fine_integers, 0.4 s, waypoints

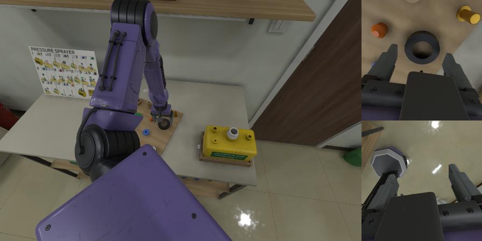R 416 -568 465, 0 0 -100, 0 -100 0, 94. L 336 468 54, -1 0 -100, 64 -77 0, 85. Base. Head 48 56. Camera 98 53 747, 37 42 -83, 74 -67 0
41618,-56846,46499,31408,12,7,9400,33644,46781,5417,29530,10671,-99,8453,0,0,0,8393,9766

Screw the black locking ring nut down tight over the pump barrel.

41619,-56877,46485,31411,14,6,9400,33593,46555,2518,29568,10686,-14,8453,-28,0,0,8389,9765
